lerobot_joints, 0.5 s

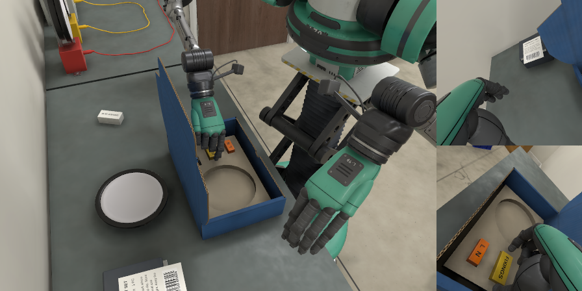R joints 79 49 -90 117 70 -48 -2, 426 -38 42, 5 -6 -100, 34 94 -4, 37, tips 15 11 124, 15 83 126, 6 43 74, -10 39 65, -22 39 60. L joints 32 50 -3 121 48 -97 25, 493 311 203, 0 0 -100, -100 0 0, 96, tips 15 12 123, 21 -106 124, 4 -106 125, -12 -107 122, -28 -104 102. Torso joints 240. Base. Camera 814 445 687, -45 -53 -72, -77 64 1
{"right_j1.pos": 78.6, "right_j2.pos": 49.0, "right_j3.pos": -89.7, "right_j4.pos": 116.6, "right_j5.pos": 69.6, "right_j6.pos": -48.3, "right_j7.pos": -1.5, "right_grip.pos": 39, "right_thumb_x.pos": 15.0, "right_thumb_y.pos": 10.6, "right_thumb_z.pos": 124.3, "right_index_x.pos": 14.7, "right_index_y.pos": 82.6, "right_index_z.pos": 125.6, "right_middle_x.pos": 6.4, "right_middle_y.pos": 43.4, "right_middle_z.pos": 74.0, "right_ring_x.pos": -9.6, "right_ring_y.pos": 39.4, "right_ring_z.pos": 64.9, "right_little_x.pos": -21.5, "right_little_y.pos": 38.8, "right_little_z.pos": 59.7, "left_j1.pos": 32.4, "left_j2.pos": 50.0, "left_j3.pos": -2.7, "left_j4.pos": 120.8, "left_j5.pos": 48.1, "left_j6.pos": -96.5, "left_j7.pos": 24.9, "left_grip.pos": 100, "left_thumb_x.pos": 15.1, "left_thumb_y.pos": 12.0, "left_thumb_z.pos": 123.1, "left_index_x.pos": 21.1, "left_index_y.pos": -105.7, "left_index_z.pos": 124.2, "left_middle_x.pos": 4.0, "left_middle_y.pos": -106.2, "left_middle_z.pos": 125.3, "left_ring_x.pos": -12.5, "left_ring_y.pos": -106.9, "left_ring_z.pos": 121.5, "left_little_x.pos": -28.1, "left_little_y.pos": -104.4, "left_little_z.pos": 102.2, "t1.pos": 240.3, "forward.pos": 0.0, "left.pos": 0.0, "turn_left.pos": 0.0}

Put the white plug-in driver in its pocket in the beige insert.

{"right_j1.pos": 85.4, "right_j2.pos": 50.5, "right_j3.pos": -85.9, "right_j4.pos": 120.0, "right_j5.pos": 77.4, "right_j6.pos": -54.5, "right_j7.pos": -1.0, "right_grip.pos": 29, "right_thumb_x.pos": 15.2, "right_thumb_y.pos": 18.3, "right_thumb_z.pos": 124.3, "right_index_x.pos": 14.9, "right_index_y.pos": 74.9, "right_index_z.pos": 125.6, "right_middle_x.pos": 6.4, "right_middle_y.pos": 43.4, "right_middle_z.pos": 72.9, "right_ring_x.pos": -10.6, "right_ring_y.pos": 40.2, "right_ring_z.pos": 65.5, "right_little_x.pos": -21.0, "right_little_y.pos": 38.9, "right_little_z.pos": 59.1, "left_j1.pos": 32.4, "left_j2.pos": 50.0, "left_j3.pos": -2.7, "left_j4.pos": 120.8, "left_j5.pos": 48.1, "left_j6.pos": -96.5, "left_j7.pos": 24.9, "left_grip.pos": 100, "left_thumb_x.pos": 15.1, "left_thumb_y.pos": 12.0, "left_thumb_z.pos": 123.1, "left_index_x.pos": 21.1, "left_index_y.pos": -105.7, "left_index_z.pos": 124.2, "left_middle_x.pos": 4.0, "left_middle_y.pos": -106.2, "left_middle_z.pos": 125.3, "left_ring_x.pos": -12.5, "left_ring_y.pos": -106.9, "left_ring_z.pos": 121.5, "left_little_x.pos": -28.1, "left_little_y.pos": -104.4, "left_little_z.pos": 102.2, "t1.pos": 240.5, "forward.pos": 0.0, "left.pos": 0.0, "turn_left.pos": 0.0}
